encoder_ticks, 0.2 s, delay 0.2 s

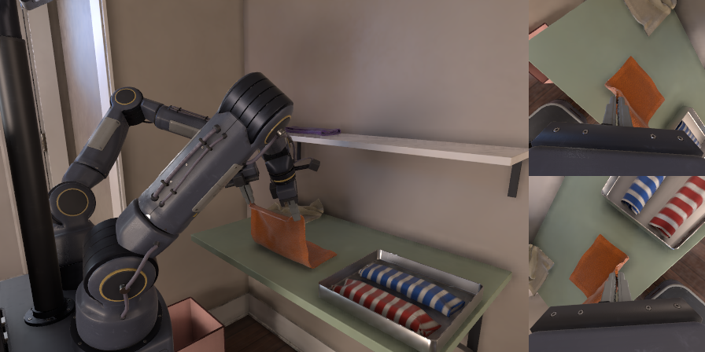R joints 13 35 41 95 -61 56 -84, 557 -135 176, 39 1 -92, -65 -71 -28, 4. L joints 2 39 36 92 -61 59 -77, 556 74 176, 39 0 -92, 65 -71 27, 3. Torso joints 460. Base. Camera -90 -755 489, 63 74 -22, 76 -65 -1
2200,2446,2516,3130,1351,2689,1091,4,2065,2488,2459,3092,1351,2718,1166,3,460,0,0,2048

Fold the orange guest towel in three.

2208,2433,2508,3204,1364,2677,1120,1,2077,2477,2457,3168,1370,2699,1198,1,460,0,0,2048
